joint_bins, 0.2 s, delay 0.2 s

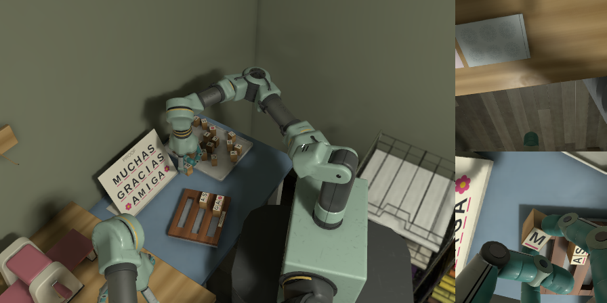R joints 100 53 -90 108 -122 118 43, 466 -281 112, 0 0 -100, -89 46 0, 29, tips 0 27 106, 18 9 147, -17 9 147. L joints 126 46 -100 111 -102 120 -67, 411 226 248, 0 0 -100, 0 -100 0, 142, tips 0 82 147, 71 -41 147, -71 -41 147. Torso joints 254. Base. Camera 119 580 1161, 16 -66 -73, -97 -23 0

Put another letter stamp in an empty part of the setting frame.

131 115 124 132 133 121 85 25 128 128 128 128 128 128 128 128 128 128 128 128 128 128 128 128 255 128 128 128 128 128 128 128 128 128 128 128 128 128
